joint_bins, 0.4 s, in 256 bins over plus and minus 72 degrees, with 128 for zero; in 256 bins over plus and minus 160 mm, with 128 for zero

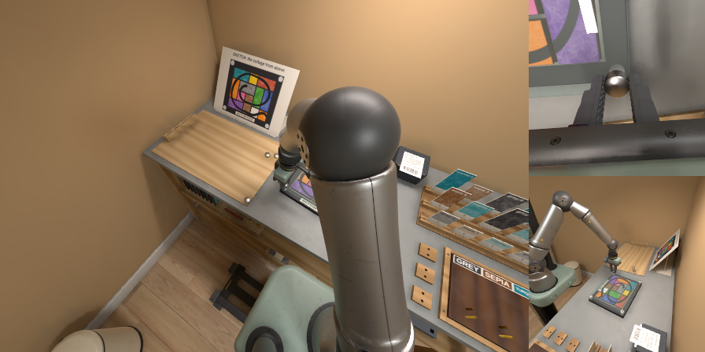R joints -59 33 -18 112 17 38 125, 380 333 55, 0 0 -100, -100 8 0, 23. Torso joints 510. Base. Camera -6 188 690, 49 30 -82, 53 -85 0

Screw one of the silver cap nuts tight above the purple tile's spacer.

146 126 150 128 108 127 54 89 128 128 128 128
